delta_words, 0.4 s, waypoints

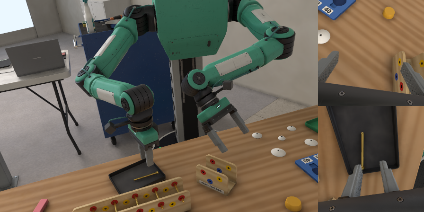R -95 551 686, 0 100 1, -50 -1 87, 31. L 177 511 697, 49 72 -49, -71 0 -71, 110. Camera 1392, -5 47 88, 99 10 0

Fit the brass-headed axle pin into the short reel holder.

R right 5 near 9 cw 7 close 5 L right 0
